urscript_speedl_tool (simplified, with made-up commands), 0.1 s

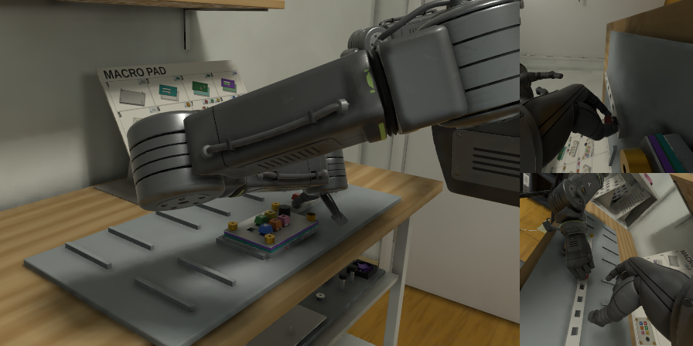R 142 212 945, 0 100 0, -89 0 -46, 40, tips 12 3 104, 12 75 105, 5 37 62, -8 34 55, -18 32 50. L 89 324 879, -47 69 56, -60 21 -77, 6, tips 13 -26 105, 13 -52 105, 6 -37 56, -8 -34 50, -18 -34 45. Base. Camera 361, 1 30 95, 100 -3 0

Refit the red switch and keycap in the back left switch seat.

right: speedl(in_tool([0.000, 0.000, 0.000, 0.00, 0.00, 0.00]), a=5)
right: rq_move(127)
right: set_thumb([0.000, 0.000, 0.000])
right: set_index([0.000, 0.000, 0.000])
right: set_middle([0.000, 0.000, 0.000])
right: set_ring([0.000, 0.000, 0.000])
right: set_little([0.000, 0.000, 0.000])
left: speedl(in_tool([0.000, 0.000, 0.000, 0.00, 0.00, 0.00]), a=5)
left: rq_move(255)
left: set_thumb([0.000, 0.000, 0.000])
left: set_index([0.000, 0.000, 0.000])
left: set_middle([0.000, 0.000, 0.000])
left: set_ring([0.000, 0.000, 0.000])
left: set_little([0.000, 0.000, 0.000])
set_base([0.000, 0.000, 0.00])
